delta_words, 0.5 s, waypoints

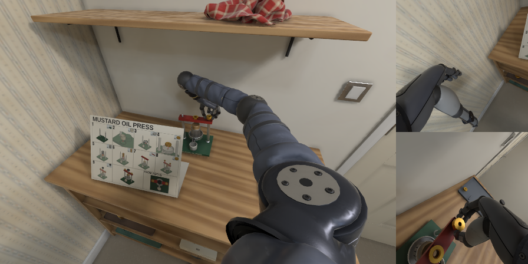R 56 473 664, 1 100 0, 100 -1 5, 23, tips 14 27 124, 24 67 125, 6 64 125, -10 43 56, -22 42 51. L -543 240 75, 0 100 0, 73 0 -68, 96, tips 15 12 123, 21 -106 124, 4 -106 125, -13 -107 122, -28 -104 102. Base. Head -47 41. Camera 668, 0 66 75, 100 0 0

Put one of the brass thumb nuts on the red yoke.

R right 2 away 2 tipaway 0 close 15t504520494i498489497m499490496r500500500l500500500 L right 1 up 1 away 1 tipaway 0 B500500500 E501500
